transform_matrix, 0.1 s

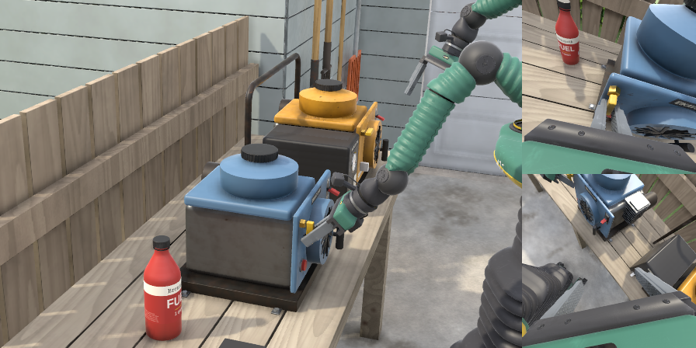R 333 -327 1211, 42 8 -90, 69 -67 26, 110. L 680 102 978, 65 -29 -70, -31 -95 10, 12. Base. Camera 817 1711 1746, -1 -94 -35, -100 0 2
right matrix: 0.587 0.689 0.425 0.333 0.734 -0.675 0.080 -0.327 0.342 0.265 -0.902 1.211; gripper: 0.110
left matrix: 0.693 -0.310 0.650 0.680 -0.155 -0.946 -0.285 0.102 0.704 0.097 -0.704 0.978; gripper: 0.012
base: 0.000 0.000 0.000

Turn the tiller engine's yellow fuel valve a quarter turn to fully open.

right matrix: 0.586 0.689 0.426 0.332 0.734 -0.674 0.081 -0.328 0.343 0.265 -0.901 1.211
left matrix: 0.662 -0.319 0.678 0.682 -0.257 -0.947 -0.195 0.106 0.704 -0.045 -0.709 0.982; gripper: 0.000
